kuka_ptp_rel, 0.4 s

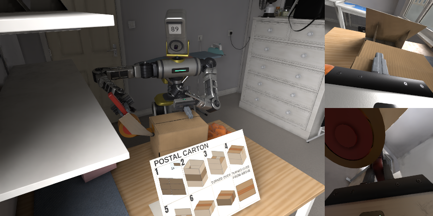R joints 98 91 -108 118 -26 -23 -36, 534 -390 1056, 100 9 0, -8 86 51, 22. L joints 43 -5 -65 105 -31 -100 62, 489 -53 969, 94 10 -32, 11 -99 4, 0. Torso joints 354. Base. Camera 1409 -388 1495, -88 18 -44, 21 98 -2

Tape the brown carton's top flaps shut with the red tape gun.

R: PTP_REL {A1 -1.07, A2 -0.37, A3 -0.83, A4 -0.45, A5 -4.38, A6 -0.76, A7 3.96}
R: GRIP(0.1)
